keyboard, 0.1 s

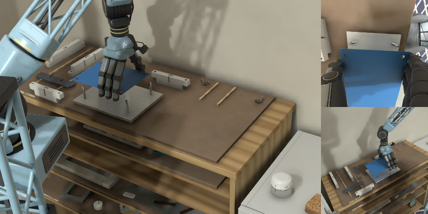R -178 908 1582, 0 100 -4, -56 -3 -83, 152, tips 0 -94 175, 30 91 178, 0 91 178, -30 91 178. Camera 1010, -3 54 84, 100 6 0

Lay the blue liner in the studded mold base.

> d5 f4 s3 i1 x6
